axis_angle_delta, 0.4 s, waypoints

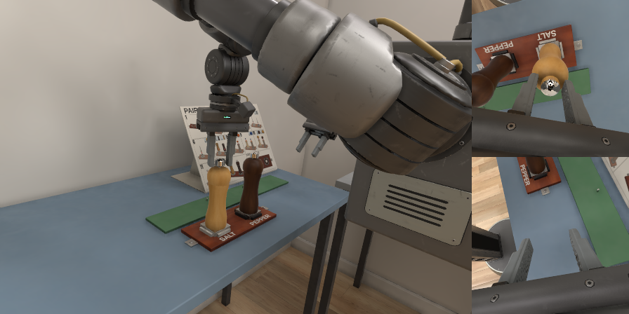R 440 -243 163, 5 64 -76, 100 -8 0, 52. L 444 154 191, 0 0 -100, 41 91 0, 34. Camera -19 605 392, 65 -71 -28, -72 -69 9

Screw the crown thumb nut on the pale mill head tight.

right position: 0.0 0.0 0.0
left position: 0.0 0.0 0.0; rotation: 0.00 0.00 -1.00 15.9; gripper: 0.0
